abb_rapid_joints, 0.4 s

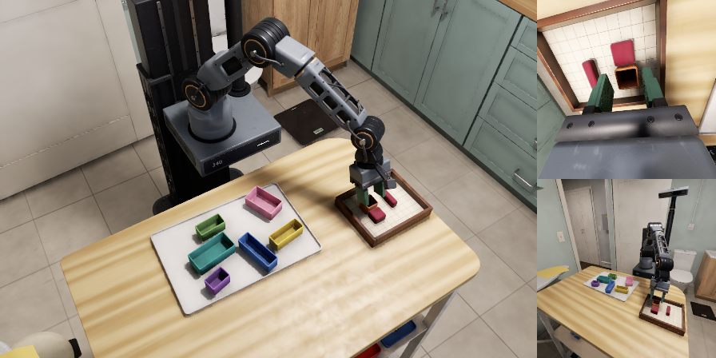R joints -24 36 86 -12 42 34, 594 213 937, 33 -1 -95, -2 -100 0, 46. Torso joints 467. Base. Camera 1104 -433 1930, -54 34 -77, 53 85 0
MoveAbsJ [-24.5,36.2,85.7,-12.4,41.6,33.7], vmax, fine, tool0;
g_MoveTo 46.0;
Set_torso [466.8];
Set_base [0.0,0.0,0.0];

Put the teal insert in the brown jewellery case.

MoveAbsJ [-19.2,29.1,91.9,-9.8,41.4,26.2], vmax, fine, tool0;
g_MoveTo 14.0;
Set_base [0.2,0.0,0.0];
